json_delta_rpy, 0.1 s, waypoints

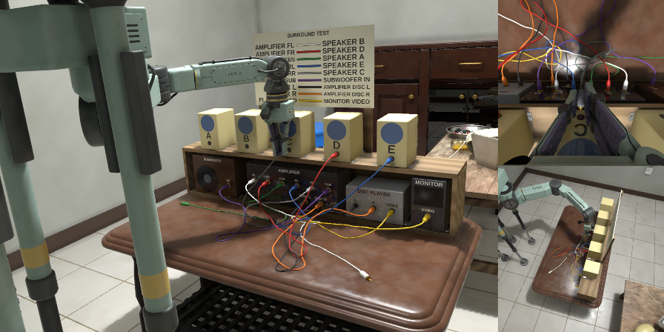R 837 -50 221, 4 0 -100, 12 99 0, 10. Base. Camera -380 -588 562, 85 45 -28, 45 -89 -8

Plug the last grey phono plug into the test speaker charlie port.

{"arm": {"position": {"x": 3.3, "y": -0.9, "z": 0.3}, "rotation": {"roll": -0.1, "pitch": -0.5, "yaw": 0.3}, "grip": 0.00}, "base": {"forward": 0.4, "left": 0.6, "turn_left": 0.0}}
